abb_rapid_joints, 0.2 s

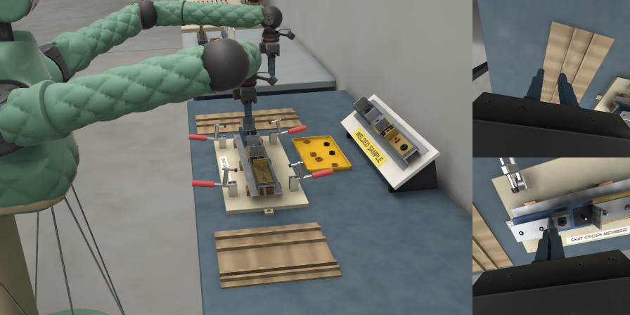R joints 105 12 -105 96 -78 76 82, 717 165 127, 1 0 -100, -1 -100 0, 2. L joints 108 59 -109 81 99 -87 20, 863 549 171, 0 -1 -100, 0 -100 1, 26. Torso joints 623. Base. Camera 518 -1413 748, 9 90 -43, 99 -11 -4
T_ROB_R: MoveAbsJ [105.0,11.6,-105.4,96.4,-77.8,76.1,82.0], vmax, fine, tool0;
T_ROB_R: g_MoveTo 2.5;
T_ROB_L: MoveAbsJ [107.6,58.7,-108.9,81.0,99.4,-87.0,20.5], vmax, fine, tool0;
T_ROB_L: g_MoveTo 26.4;
Set_torso [622.6];
Set_base [0.0,0.0,0.0];

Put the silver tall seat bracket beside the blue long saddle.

T_ROB_R: MoveAbsJ [104.4,11.5,-105.8,96.5,-78.6,75.4,82.2], vmax, fine, tool0;
T_ROB_R: g_MoveTo 0.5;
Set_base [0.0,-0.1,0.0];
